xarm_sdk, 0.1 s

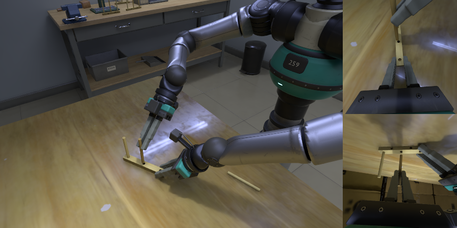R 545 -124 96, 70 25 -68, -34 94 0, 8. L 519 -66 16, 35 -61 -71, -87 -50 0, 19. Camera 695 302 551, -41 -68 -61, -84 54 -3
right.set_servo_cartesian([544.6, -123.7, 96.1, -179.8, 47.5, -160.2])
right.set_gripper_position(84)
left.set_servo_cartesian([519.2, -65.6, 16.4, 179.9, -44.6, -60.0])
left.set_gripper_position(206)

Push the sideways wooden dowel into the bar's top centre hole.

right.set_servo_cartesian([543.8, -124.0, 91.5, -179.0, 46.0, -159.6])
right.set_gripper_position(59)
left.set_servo_cartesian([519.4, -65.7, 15.7, 179.9, -44.5, -60.0])
left.set_gripper_position(2)
